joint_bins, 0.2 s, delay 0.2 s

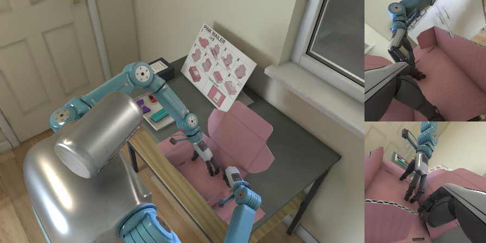R joints 33 30 -33 95 73 -49 -37, 517 -92 32, 15 36 -92, 49 78 38, 0, tips 15 45 121, 23 54 126, 3 49 125. L joints 109 12 -145 86 6 13 88, 492 30 14, 1 -2 -100, -16 99 -2, 96, tips 15 10 123, 21 -103 125, 3 -110 124. Torso joints 284. Base. Camera -59 -551 1173, 41 54 -74, 80 -61 0

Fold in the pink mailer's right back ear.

128 133 138 118 152 118 128 138 128 123 128 127 132 127 129 132 127 128 128 128 128 128 128 128 255 128 128 128 128 128 128 128 128 128 128 128 128 128
